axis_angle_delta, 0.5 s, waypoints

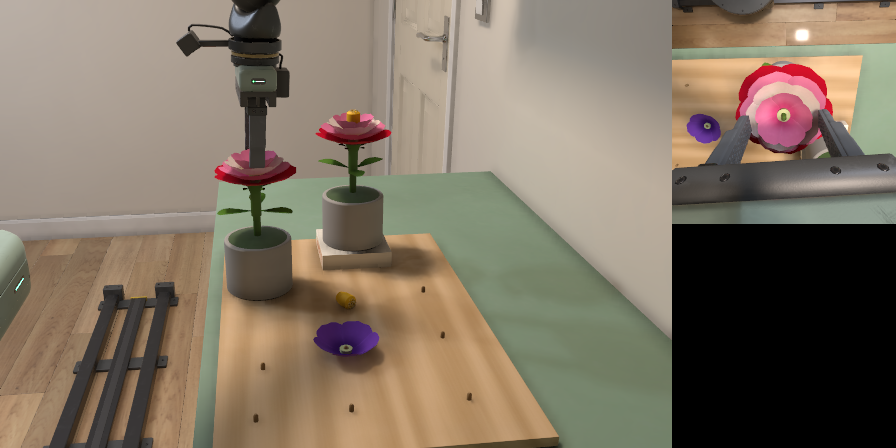R 455 202 1003, -5 0 -100, -7 100 1, 72. Base. Camera 455 -760 1275, 11 92 -37, 99 -12 0

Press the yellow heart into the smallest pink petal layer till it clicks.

position: 0.7 -0.4 1.7; rotation: 0.32 0.28 -0.90 1.7
base: 0.0 0.0 0.0
